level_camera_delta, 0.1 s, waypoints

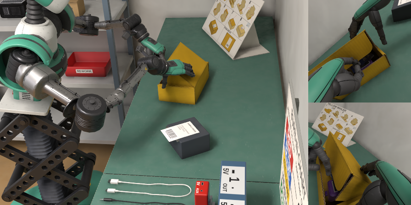R 18 876 1587, 8 91 40, 86 -27 43, 96, tips 15 -13 123, 20 105 124, 4 106 125, -12 107 122, -28 105 102. L -64 888 1708, -2 100 -10, -92 2 40, 0, tips 33 -78 94, 29 -108 122, 5 -40 64, -10 -38 59, -22 -37 55. Base. Camera 982, -4 53 85, 100 8 0

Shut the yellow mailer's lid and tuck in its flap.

R496504502500499500500t500500500i503498501m500499500r500500500l501499500 L500510500493498484500t500499501i500494498m500500500r500500500l500501500 B499500500
